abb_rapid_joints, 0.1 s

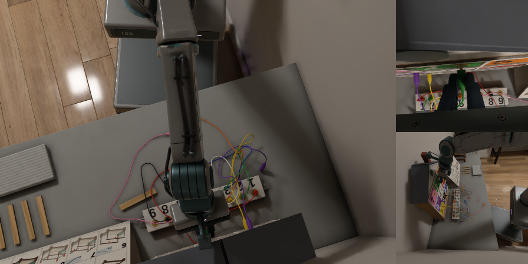R joints -24 36 -17 69 17 50 -14, 734 178 297, 42 14 -90, 32 -95 0, 11. Torso joints 488. Camera 726 166 1309, -21 -1 -98, -3 100 -1
MoveAbsJ [-24.3,36.2,-17.4,69.1,17.0,50.4,-14.1], vmax, fine, tool0;
g_MoveTo 10.7;
Set_torso [487.9];

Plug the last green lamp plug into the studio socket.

MoveAbsJ [-23.5,39.2,-17.1,64.1,17.3,51.9,-13.6], vmax, fine, tool0;
g_MoveTo 0.0;
